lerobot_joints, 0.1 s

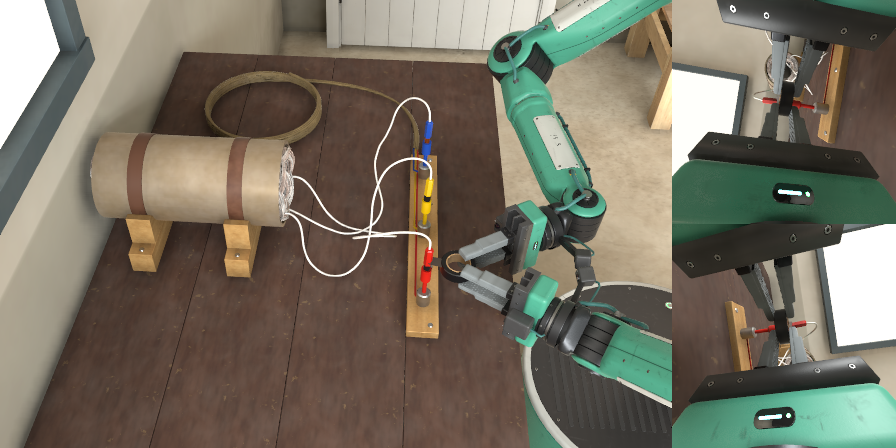R joints 52 0 -101 98 -40 -73 4, 498 238 101, 87 50 -1, 1 1 100, 16. L joints 63 75 -116 123 -83 -49 53, 497 279 101, 87 -49 2, 2 0 -100, 16. Torso joints 633. Base. Camera 627 1022 968, 6 -70 -72, -100 -8 -1
{"right_j1.pos": 52.0, "right_j2.pos": -0.1, "right_j3.pos": -101.2, "right_j4.pos": 97.7, "right_j5.pos": -39.9, "right_j6.pos": -73.1, "right_j7.pos": 3.7, "right_grip.pos": 15, "left_j1.pos": 62.5, "left_j2.pos": 75.3, "left_j3.pos": -115.8, "left_j4.pos": 123.0, "left_j5.pos": -83.5, "left_j6.pos": -49.4, "left_j7.pos": 53.0, "left_grip.pos": 15, "t1.pos": 632.5, "forward.pos": 0.0, "left.pos": 0.0, "turn_left.pos": 0.0}

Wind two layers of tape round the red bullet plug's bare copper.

{"right_j1.pos": 52.0, "right_j2.pos": -0.1, "right_j3.pos": -101.1, "right_j4.pos": 97.7, "right_j5.pos": -40.0, "right_j6.pos": -73.1, "right_j7.pos": 3.9, "right_grip.pos": 0, "left_j1.pos": 62.5, "left_j2.pos": 75.3, "left_j3.pos": -115.8, "left_j4.pos": 123.1, "left_j5.pos": -83.3, "left_j6.pos": -49.2, "left_j7.pos": 52.4, "left_grip.pos": 31, "t1.pos": 632.5, "forward.pos": 0.0, "left.pos": 0.0, "turn_left.pos": 0.0}
